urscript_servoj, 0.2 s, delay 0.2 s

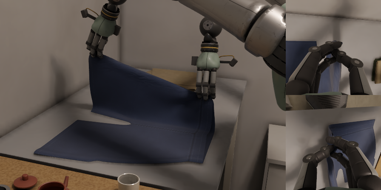R joints 119 42 -114 132 -58 19 81, 375 -105 904, -11 26 -96, -17 95 27, 2, tips 0 -7 143, 23 -8 140, 0 12 148, -23 -4 144. L joints 115 -9 -125 42 -62 27 -112, 769 -14 1019, 42 -5 -91, 13 -99 11, 0, tips 0 6 144, 23 9 140, 0 -10 147, -23 5 143. Torso joints 641. Base. Camera -21 1071 1311, 45 -83 -32, -87 -49 3
servoj([2.0690, 0.7407, -1.9926, 2.3119, -1.0058, 0.3253, 1.4091]) # right
rq_move(250) # right
set_thumb([0.000, -0.007, 0.143]) # right
set_index([0.023, -0.008, 0.140]) # right
set_middle([0.000, 0.012, 0.148]) # right
set_ring([-0.023, -0.004, 0.144]) # right
servoj([2.0073, -0.1591, -2.1784, 0.7368, -1.0840, 0.4643, -1.9609]) # left
rq_move(255) # left
set_thumb([0.000, 0.006, 0.144]) # left
set_index([0.023, 0.009, 0.140]) # left
set_middle([0.000, -0.010, 0.147]) # left
set_ring([-0.023, 0.005, 0.143]) # left
set_torso([0.641])
set_base([0.000, 0.000, 0.0000])

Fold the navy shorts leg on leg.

servoj([2.0766, 0.7101, -1.9778, 2.3115, -1.0147, 0.3355, 1.4426]) # right
rq_move(255) # right
set_thumb([0.000, 0.016, 0.129]) # right
set_index([0.023, -0.009, 0.140]) # right
set_middle([0.000, -0.009, 0.139]) # right
set_ring([-0.023, -0.012, 0.139]) # right
servoj([2.0207, -0.1156, -2.1581, 0.7763, -1.0843, 0.4623, -1.9643]) # left
set_thumb([0.000, -0.017, 0.128]) # left
set_middle([0.000, 0.009, 0.139]) # left
set_ring([-0.023, 0.011, 0.139]) # left
set_base([0.000, 0.000, -0.0004])
